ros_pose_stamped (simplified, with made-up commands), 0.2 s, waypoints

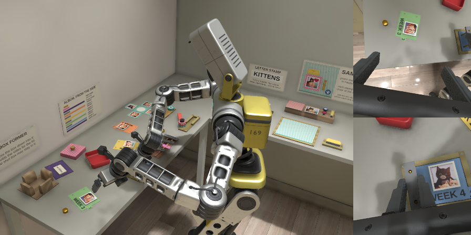R 453 76 64, 51 -22 -83, -39 -92 0, 21. L 466 356 204, 43 -37 -82, -65 -76 0, 110. Base. Camera 142 1226 1007, 9 -86 -50, -99 -11 3
right_pose: {position: {x: 0.4533, y: 0.0764, z: 0.0639}, orientation: {x: 0.938, y: -0.190, z: 0.286, w: 0.058}}
right_gripper: {position: 0.0206}
left_pose: {position: {x: 0.4658, y: 0.3561, z: 0.2038}, orientation: {x: 0.894, y: -0.332, z: 0.280, w: 0.105}}
left_gripper: {position: 0.1100}
base: {forward: 0.0000, left: 0.0000, turn_left: 0.000}

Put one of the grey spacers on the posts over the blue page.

right_pose: {position: {x: 0.4532, y: 0.0764, z: 0.0609}, orientation: {x: 0.937, y: -0.189, z: 0.286, w: 0.058}}
right_gripper: {position: 0.0181}
